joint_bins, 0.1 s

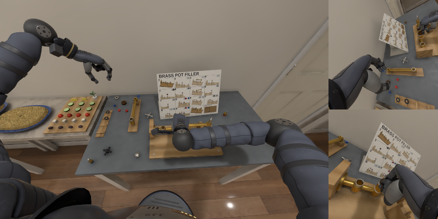R joints 72 21 -101 122 11 -94 106, 475 10 112, 33 9 -94, 94 -1 33, 0, tips 21 44 80, 18 41 122, 6 44 75, -10 40 66, -22 39 60. L joints 84 70 -61 89 104 -80 -26, 537 380 322, 0 0 -100, -71 71 0, 39, tips 15 -19 124, 24 -74 125, 6 -74 125, -10 -40 66, -21 -39 60. Torso joints 757. Base. Camera 126 12 608, 67 11 -73, 16 -99 0

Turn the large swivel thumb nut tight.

129 127 129 123 129 132 127 0 128 128 128 128 130 129 128 128 128 128 128 128 128 128 128 128 129 128 130 128 128 129 105 128 128 128 128 128 128 128 128 128 128 128 128 128 128 128 129 128 128 128
